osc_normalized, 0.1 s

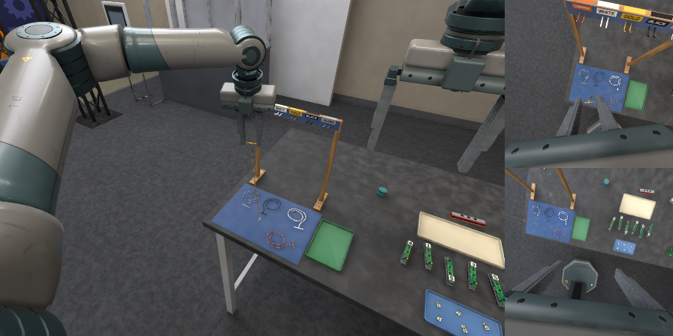R 569 -56 481, 0 0 -100, 0 -100 0, 128. L 681 311 339, 17 5 -98, 28 -96 0, 34. Camera 134 39 727, 70 34 -63, 44 -90 0

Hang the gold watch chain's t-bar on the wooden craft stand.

[0.000, 0.000, 0.000, 0.000, 0.000, 0.000, -1.00, 0.097, -0.040, 0.033, 0.012, -0.032, -0.111, 0.51]
